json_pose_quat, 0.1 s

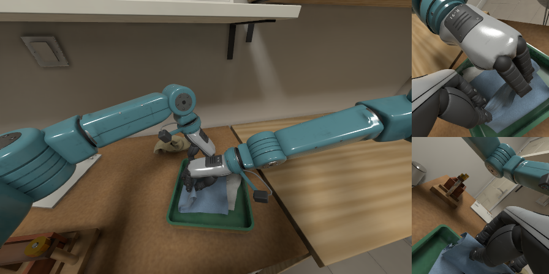R 453 -23 89, 10 38 -92, 23 89 39, 0, tips 13 37 125, 20 50 125, 5 51 127. L 532 -46 90, 9 33 -94, 23 91 34, 0, tips 15 -37 125, 21 -52 126, 5 -51 126. Base. Head -12 38. Camera 232 -18 441, 77 -16 -62, -21 -98 0
{"right": {"position": [0.453, -0.023, 0.089], "rotation": [0.028, 0.125, 0.972, 0.198], "gripper": 0.000, "thumb": [0.013, 0.037, 0.125], "index": [0.020, 0.050, 0.125], "middle": [0.005, 0.051, 0.127]}, "left": {"position": [0.532, -0.046, 0.090], "rotation": [0.023, 0.123, 0.977, 0.172], "gripper": 0.000, "thumb": [0.015, -0.037, 0.125], "index": [0.021, -0.052, 0.126], "middle": [0.005, -0.051, 0.126]}, "base": [0.000, 0.000, 0.000], "head": [-0.209, 0.664]}

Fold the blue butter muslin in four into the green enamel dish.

{"right": {"position": [0.451, -0.030, 0.083], "rotation": [0.029, 0.129, 0.970, 0.202], "thumb": [0.019, 0.069, 0.110], "index": [0.019, 0.031, 0.116], "middle": [0.005, 0.036, 0.120]}, "left": {"position": [0.531, -0.052, 0.084], "rotation": [0.022, 0.128, 0.976, 0.176], "gripper": 0.001, "thumb": [0.018, -0.070, 0.110], "index": [0.019, -0.031, 0.116], "middle": [0.005, -0.041, 0.120]}, "head": [-0.212, 0.664]}
